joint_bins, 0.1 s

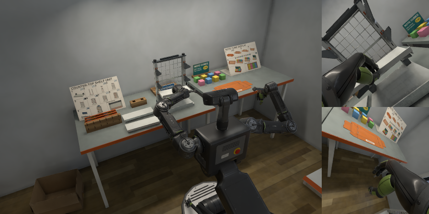R joints 143 113 -97 115 67 -99 21, 290 -582 866, 7 -5 -100, 86 -50 8, 42, tips 15 18 124, 24 75 125, 6 75 125, -10 40 66, -21 39 59. L joints 109 7 -104 75 38 -56 82, 678 -60 909, 59 -5 -81, -79 16 -59, 0, tips 16 -39 124, 23 -54 125, 4 -52 125, -12 -52 122, -27 -50 110. Torso joints 170. Base. Camera -766 670 1798, 79 -31 -53, -41 -91 -7

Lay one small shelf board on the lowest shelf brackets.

128 128 128 128 128 128 128 112 128 128 128 128 128 128 128 128 128 128 128 128 128 128 128 127 127 128 125 130 129 126 0 128 128 128 128 128 128 128 128 128 128 128 128 128 128 128 128 128 128 128
